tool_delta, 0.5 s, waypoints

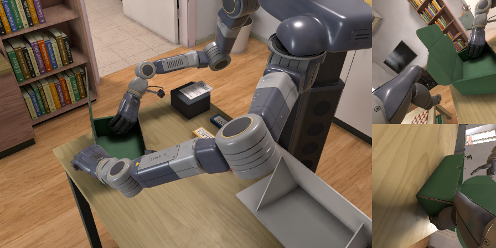R -262 881 1002, -67 74 -7, 19 8 -98, 5, tips 13 38 123, 21 58 124, 4 58 124, -12 59 121, -27 56 109. L -264 749 682, -34 89 30, 58 45 -68, 26, tips 15 -26 124, 21 -67 126, 4 -67 125, -12 -68 121, -28 -70 109. Base. Camera 903, -1 65 76, 100 1 0

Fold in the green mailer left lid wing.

R507499510499497500495t504512496i499493498m500497499r500501499l500500500 L570483504503488477501t500501500i500500499m500499500r500501500l500499500 B500500500
